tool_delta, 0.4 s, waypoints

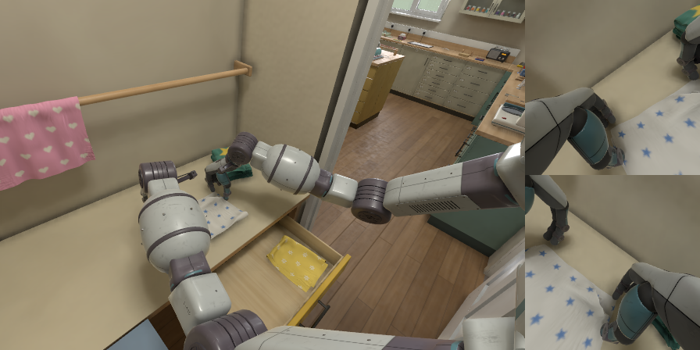R -89 693 758, 10 99 -9, -76 13 64, 35, tips 21 20 153, 21 96 154, 9 54 93. L -264 689 611, 10 99 -10, 68 -14 -72, 56, tips 22 -20 153, 30 -96 155, 6 -96 155. Base. Camera 1526, 7 61 79, 99 -12 0

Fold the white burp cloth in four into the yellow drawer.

R498502465495499494499t500500500i500500500m500500500 L498500465504498511499t500501500i500500500m499500500 B500500500
